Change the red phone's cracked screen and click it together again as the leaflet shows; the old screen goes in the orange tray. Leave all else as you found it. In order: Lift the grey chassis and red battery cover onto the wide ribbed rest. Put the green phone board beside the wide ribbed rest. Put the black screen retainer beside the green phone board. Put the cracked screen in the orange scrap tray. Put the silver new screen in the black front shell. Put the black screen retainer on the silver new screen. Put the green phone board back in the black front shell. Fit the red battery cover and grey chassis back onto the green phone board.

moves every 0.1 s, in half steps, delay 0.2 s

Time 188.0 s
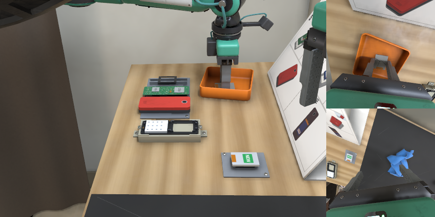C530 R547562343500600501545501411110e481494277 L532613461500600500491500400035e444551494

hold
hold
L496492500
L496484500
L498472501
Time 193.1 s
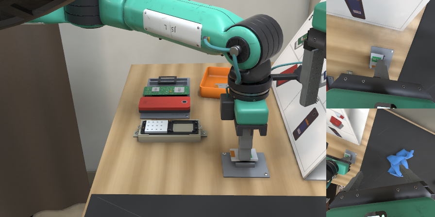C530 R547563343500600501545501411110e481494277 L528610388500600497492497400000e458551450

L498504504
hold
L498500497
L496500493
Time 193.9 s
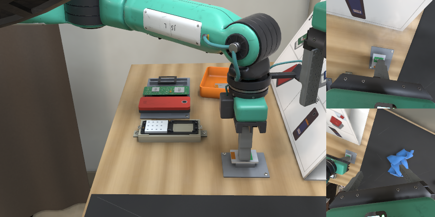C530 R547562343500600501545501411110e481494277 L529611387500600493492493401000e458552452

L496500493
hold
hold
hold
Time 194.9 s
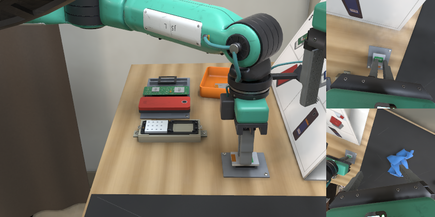C530 R547563343500600501545501411110e481494277 L528610386499600495492495400025e458551450

L497496507
hold
hold
hold
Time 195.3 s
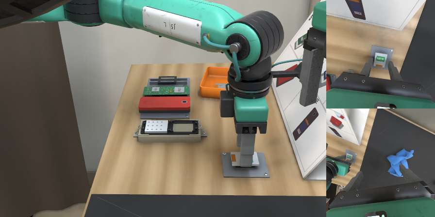C530 R547562343500600501545501411110e481494277 L528609387500600500491500400046e458549449

L498504501
L498508501
L498510501
L497508502
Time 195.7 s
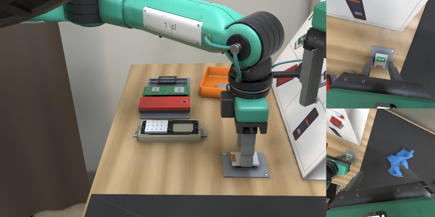C530 R547562343500600501545501411110e481494277 L529610388500600500491500400046e458549449

hold
hold
L498498501502500499460
L498498501502500499460
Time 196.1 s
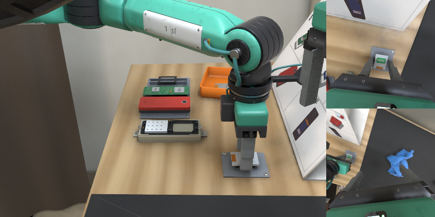C530 R547562343500600501545501411110e481494277 L529611388500600500491500400046e458551449

L497498499500500500460
hold
hold
hold
L497488502
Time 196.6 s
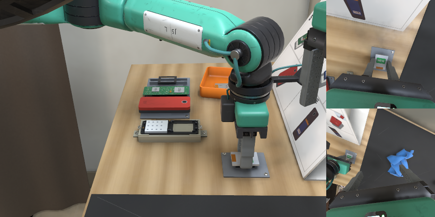C530 R547562343500600501545501411110e481494277 L529611388500600500491500400035e458550449

L495478503
L485470514
L473468525
L458476542
L444486557
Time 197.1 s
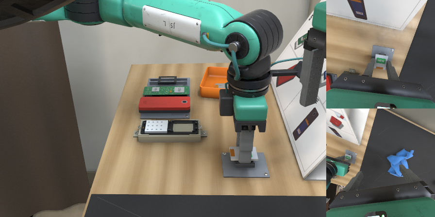C530 R547563343500600501545501411110e481494277 L527608389500600501491501400035e458548451

L435494567
L432498569
L436500564
L444502555
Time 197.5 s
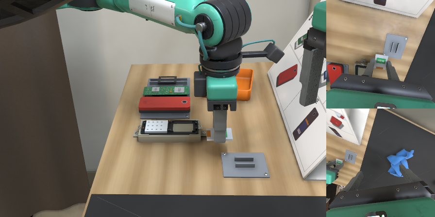C530 R547562343500600501545501411110e481494277 L517604400501600500491500400035e455547470

L454506544
L467510534
L480512521
L491514508
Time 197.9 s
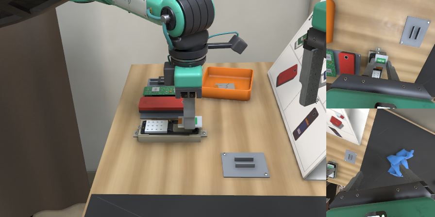C530 R547562343500600501545501411110e481494277 L505605412501600500491500400035e449547487

L496510500
hold
hold
hold
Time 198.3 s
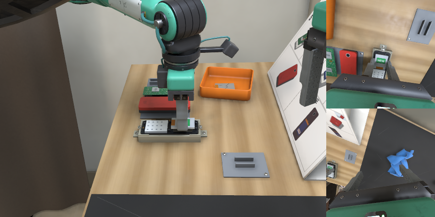C530 R547563343500600501545501411110e481494277 L503608415500600500491500400035e447548489

L497502502
L498506501
L498508501
L498508501
hold
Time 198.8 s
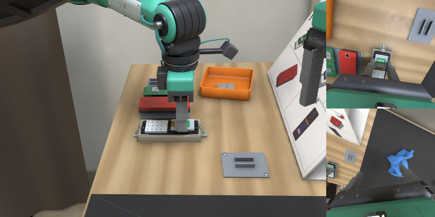C530 R547562343500600501545501411110e481494277 L503609415500600500491500400035e447549489

hold
L497500502500500500510
hold
hold
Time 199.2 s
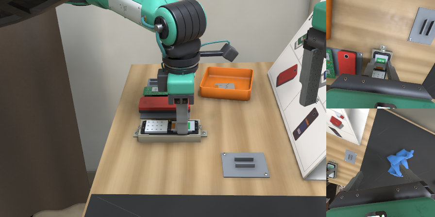C530 R547562343500600501545501411110e481494277 L503610415500600500491500400035e447549489

L497500499
hold
L497492499
L497482502
L496472516
L495472534
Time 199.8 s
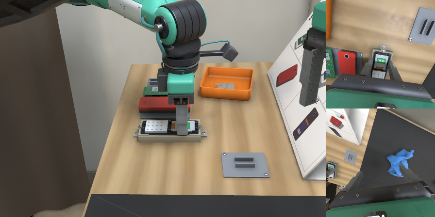C530 R547563343500600501545501411110e481494277 L503609415500600500491500400045e447549490

L492480556
L491490578
L489496593
L487498602
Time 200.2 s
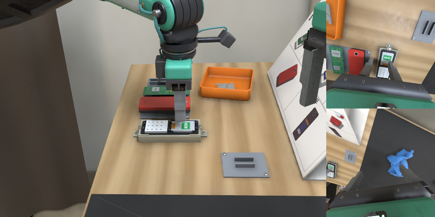C530 R547562343500600501545501411110e481494277 L502605422500600500491500400045e444547495

L487498606
L487498606
L488498601
L489498593
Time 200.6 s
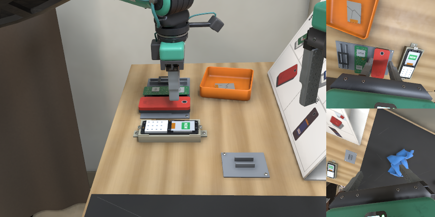C530 R547562343500600501545501411110e481494277 L500604444500600500491500400045e434546509

L490498581
L490502569
L492506556500498500500
L493512542
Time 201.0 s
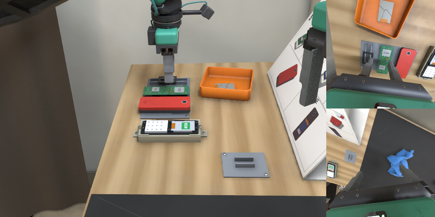C530 R547562343500600501545501411110e481494277 L498604464500600500491500400045e423546520

L496514524500500500500
L497514511
L498508504
hold
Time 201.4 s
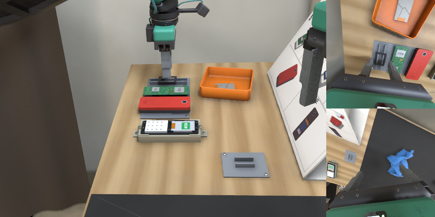C530 R547562343500600501545501411110e481494277 L497607473500600500492500400045e418548523

hold
L497506499
L496512500
L496514500
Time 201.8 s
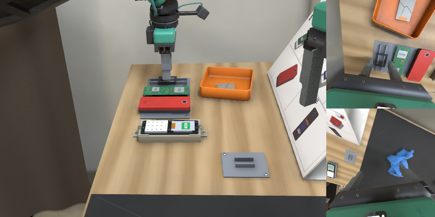C530 R547562343500600501545501411110e481494277 L497608473500600500491500400045e418548524

L498512501500502500500
hold
hold
L497498499500500500460
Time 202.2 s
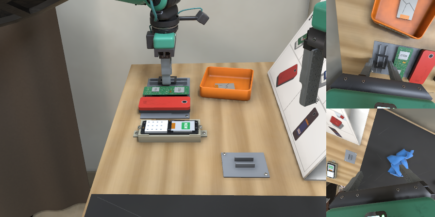C530 R547562343500600501545501411110e481494277 L497611473500600500490500400045e418550523

L497498499500500500460
L498500501500500500460
L497500502500500500476
hold
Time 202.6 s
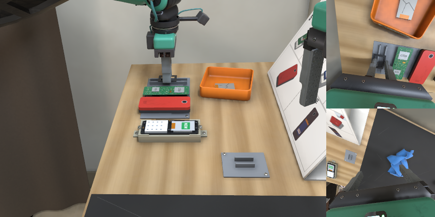C530 R547562343500600501545501411110e481494277 L497611473500600500490500400013e418550523

hold
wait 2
L498492501
L498486501502500499513
L498482501511498498500
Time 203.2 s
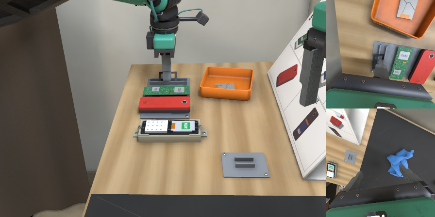C530 R547562343500600501545501411110e481494277 L497612473500600500490500400000e418550523

L499482503522498498500
L500484504533500496500
L500488507537500496500
L499490510537500496500
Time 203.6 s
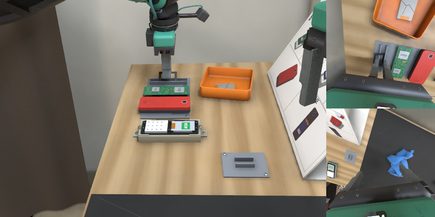C530 R547562343500600500545500411110e481494277 L497609474501600509491509401013e420547522

L497492511537500496500
L497496511536500497500
L499498510529500499500
L498498508520500498500
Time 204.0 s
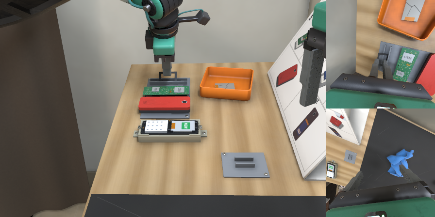C530 R547563343500600501545501411110e481494277 L497607475503593536492536407013e426541517

L499498505512500497500
L498500504
hold
hold
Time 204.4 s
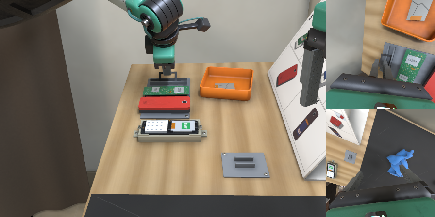C530 R547563343500600501545501411110e481494277 L497607477505586551493551414013e430539513

L497498499500500500500
hold
L498504504
L498510508
L498512508
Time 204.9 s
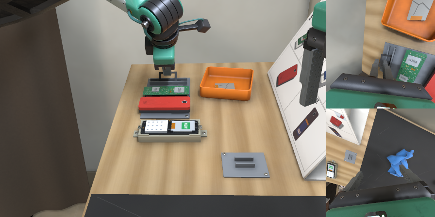C530 R547562343500600501545501411110e481494277 L497607477505586551493552415013e430539513

L497510507
L498506504
hold
L499500503500500500487
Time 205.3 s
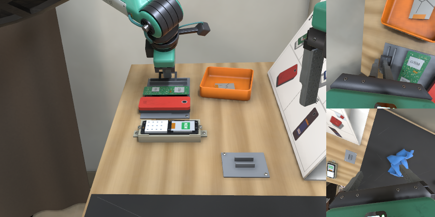C530 R547562343500600501545501411110e481494277 L497610478505586551493552415013e430541514

hold
hold
hold
hold
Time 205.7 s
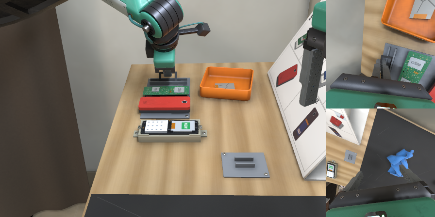C530 R547562343500600501545501411110e481494277 L497610479505586551493552415004e430541514

hold
L497496502
L498492504498500501500
L498488504491500501500
L498486504481500500500
L497490502471500501500
L497496499466500502500
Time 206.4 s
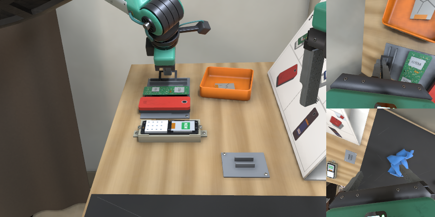C530 R547563343500600501545501411110e481494277 L497609479504587549492549413004e429540515

L498502497464500503500
L499506494464500503500
L498508492464500503500
L496506493467500504500
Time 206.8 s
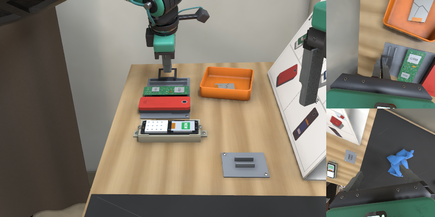C530 R547562343500600501545501411110e481494277 L497608479503596527492527404004e422543520

L497508495473500502500
L498510497484500500500
L496510498493500500500
L497508499
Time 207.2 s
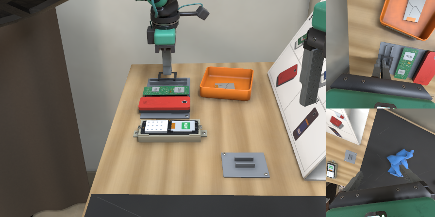C530 R547562343500600501545501411110e481494277 L497609477500600504491504400004e418548524

L497506499
L497504499
L498504501
hold
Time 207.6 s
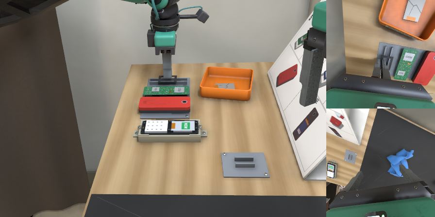C530 R547562343500600501545501411110e481494277 L497612477500600501492501400004e417550524

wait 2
L498502501
L498500501500500500510
L497500502500500500509
hold
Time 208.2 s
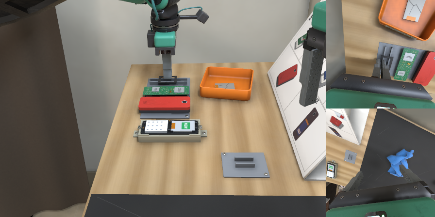C530 R547562343500600501545501411110e481494277 L497612477500600500491500400004e417550524

hold
L497498499
L497496499
L497492499500500500532
L498488497
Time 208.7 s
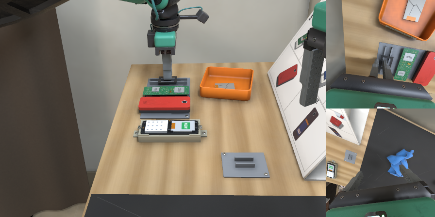C530 R547563343500600501545501411110e481494277 L497612477500600500491500400013e417550524

L499486494
L497490488
L496494486
L497496488
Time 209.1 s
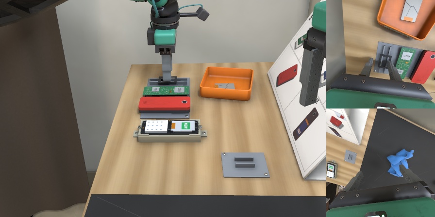C530 R547562343500600501545501411110e481494277 L497610476500600500492500400045e417549524

L497496490
L497498495
hold
hold
